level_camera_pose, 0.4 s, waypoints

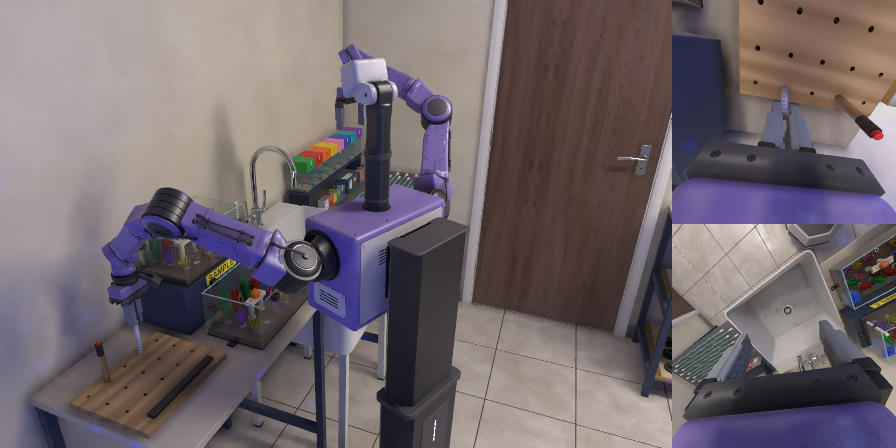R 48 391 1681, 0 100 0, -72 0 -70, 94. L -568 812 1167, 0 100 0, -39 0 -92, 11. Base. Camera 929, 0 41 91, 100 1 0
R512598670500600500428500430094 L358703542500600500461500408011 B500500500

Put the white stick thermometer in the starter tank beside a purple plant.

L358698542500600500461500408008
